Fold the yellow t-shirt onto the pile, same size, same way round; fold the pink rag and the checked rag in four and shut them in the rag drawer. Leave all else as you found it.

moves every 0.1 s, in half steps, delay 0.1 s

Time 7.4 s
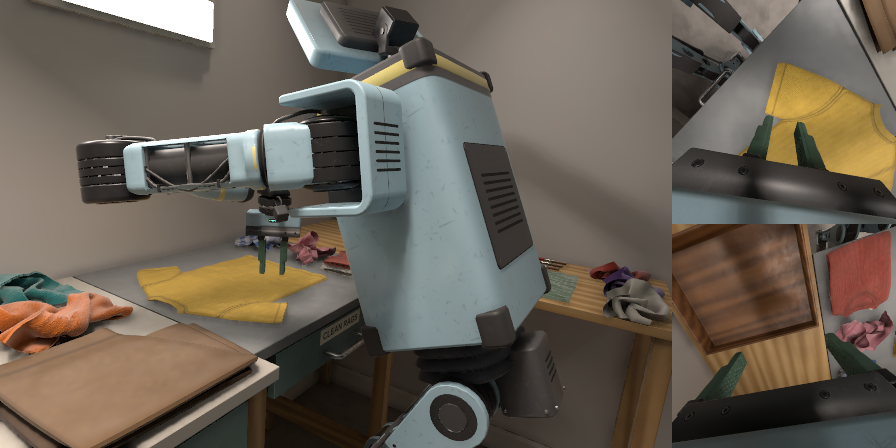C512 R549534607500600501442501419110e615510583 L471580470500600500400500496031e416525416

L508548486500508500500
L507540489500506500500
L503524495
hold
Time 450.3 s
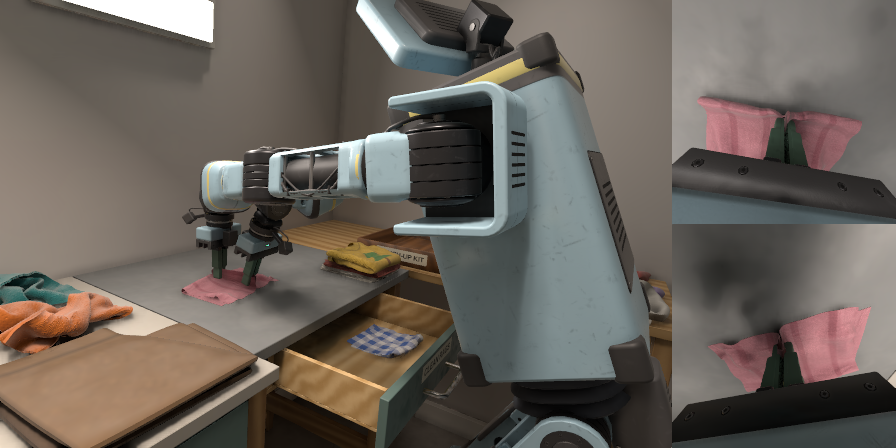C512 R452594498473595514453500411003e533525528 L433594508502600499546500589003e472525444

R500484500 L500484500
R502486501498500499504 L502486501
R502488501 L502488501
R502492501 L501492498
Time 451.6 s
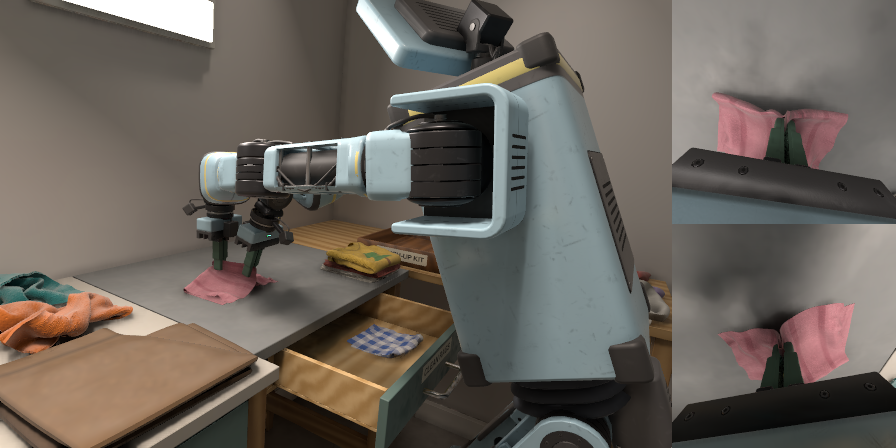C512 R452588498473595514453500411003e533523529 L434589508502600499546500589003e469522441

R502480499 L502480499
R502478499 L501478498
R502478499 L501480498
R502482499e499482502 L502482499
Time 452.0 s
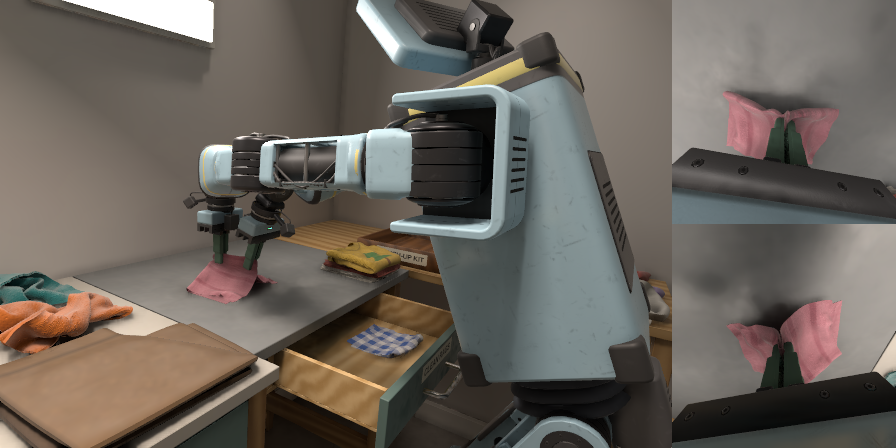C512 R453583498473595514453500412003e533521530 L434584507502600499546500589003e468520440

R502486499 L502486499
R501492498 L501492498
hold
hold
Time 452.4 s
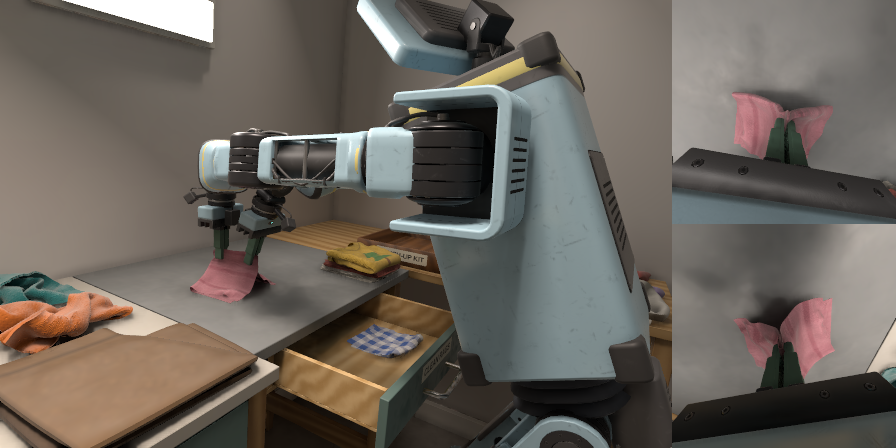C512 R453581497473595514453500412003e533518531 L435582507502600499546500589003e467518438

hold
R500492500 L499492502
R500484500 L499484502
R502478501 L502476501
R504474499 L503474497
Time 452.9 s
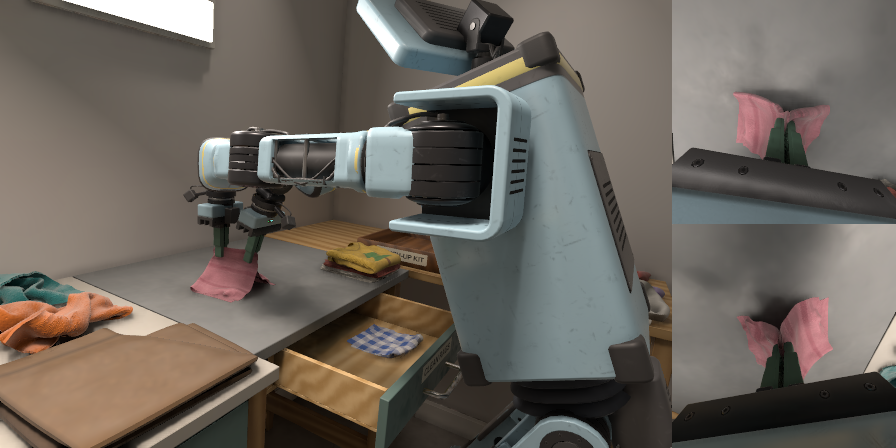C512 R453579497473595514453500412003e533517531 L435580507502600499546500589003e467517439

R502470499 L503470497
R503468497 L502468499
R505468497 L505466497e494476492
R505468497500498500500 L505468495500498500500e492476492
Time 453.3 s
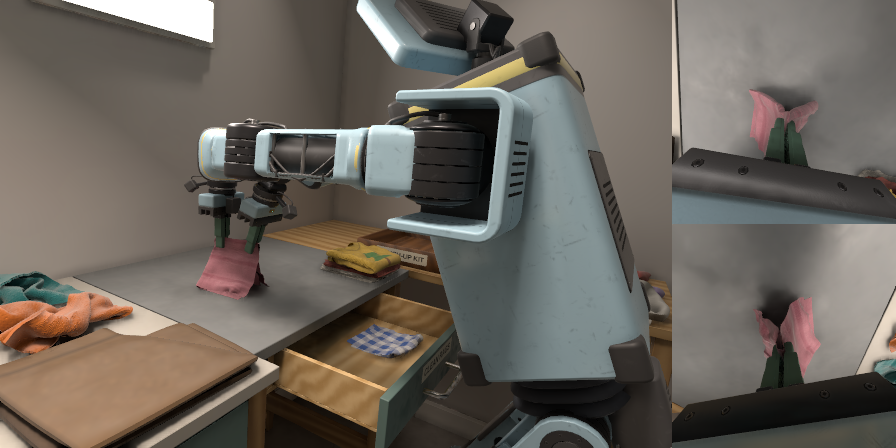C512 R454573497473595514453500412003e533514532 L435574507501600499546500589003e466514437

R507468498500496500500 L503470495500496500500e494480492
R507472498500496500500 L505474495
R507478498500496500500 L505476497500496500500
R504482499 L503482497
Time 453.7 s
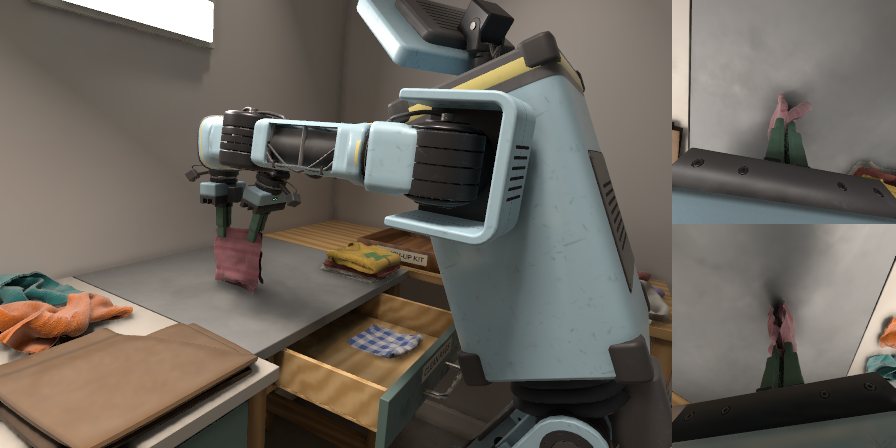C512 R455566496473595513455500411003e534511533 L436567506502600499545500589003e464509435

R502490501501498498500 L502490499
hold
R500500500500500500500
hold
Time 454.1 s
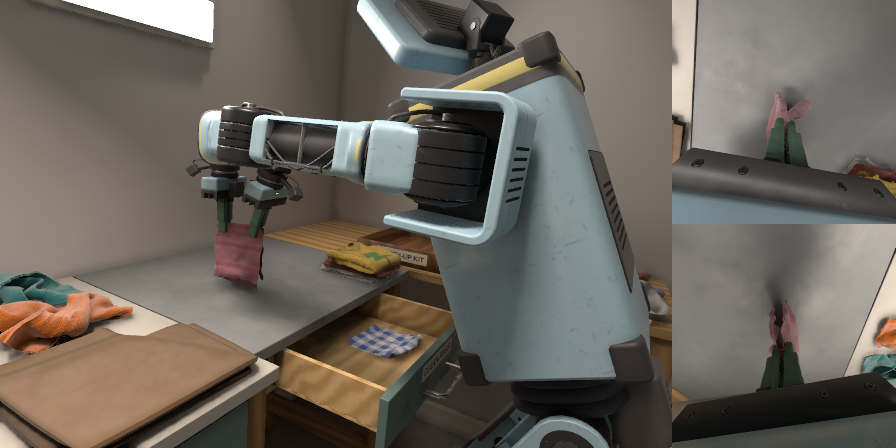C512 R456564496473596513457500410003e534509534 L437565505502600499543500590003e464508434

hold
hold
hold
hold
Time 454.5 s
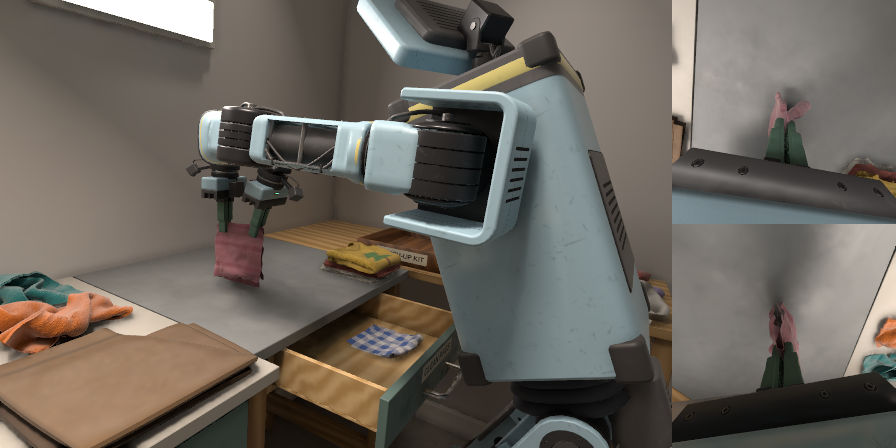C512 R456564496473595513457500410003e534509534 L437565505502600499543500590003e464508434

hold
hold
hold
hold
